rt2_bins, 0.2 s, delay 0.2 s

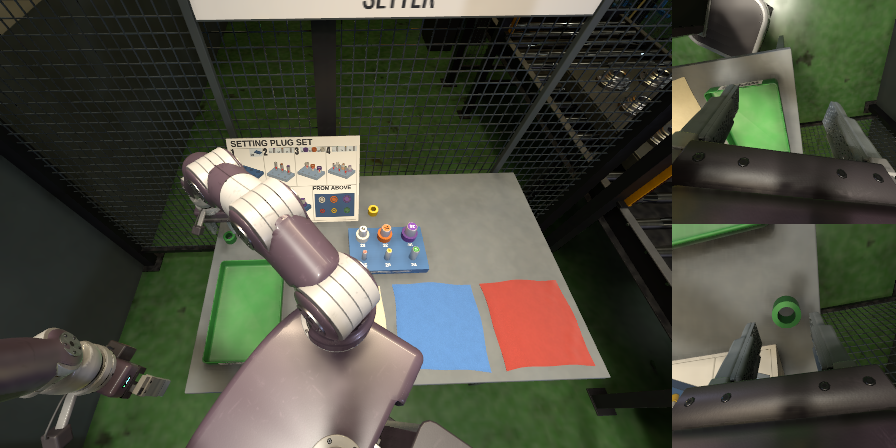R 559 -291 81, 0 0 -100, 83 56 0, 54. L 331 96 262, 1 0 -100, 96 26 1, 94. Base. Head -57 57. Camera -20 -60 902, 29 -45 -84, -84 -54 0

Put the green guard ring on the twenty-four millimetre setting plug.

0 130 127 111 127 128 128 108 128 128 128 128 128 128 0 128 128 128 128 128
